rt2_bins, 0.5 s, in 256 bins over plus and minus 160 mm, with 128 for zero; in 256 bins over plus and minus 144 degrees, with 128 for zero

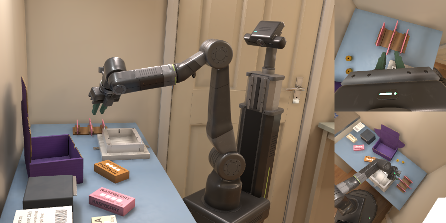R 391 -414 116, -6 -56 -82, -99 12 0, 24. Base. Camera 1125 685 487, -69 -67 -26, -71 70 7

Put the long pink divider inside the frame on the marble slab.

0 122 79 117 129 128 111 200 128 128 128
